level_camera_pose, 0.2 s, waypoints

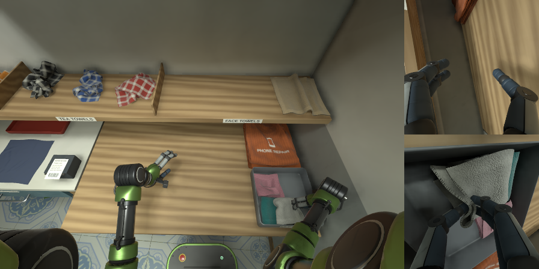R 444 906 231, -44 90 3, -90 -44 7, 0, tips 0 -10 146, 12 6 147, -12 8 148. L -142 736 370, 50 50 71, -29 87 -41, 79, tips 0 49 146, 12 -48 147, -12 -47 147. Base. Head 0 54. Camera 968, 0 81 58, 100 0 0
R611726308456590503410456507000t500500500i500500500m500500500 L464684343550550571471587459079t500500500i500500500m500500500 B500500500 E500500

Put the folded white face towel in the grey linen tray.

R612729308458591503410458507000t500524487i500482491m500480490 L464684343550550571471587459080
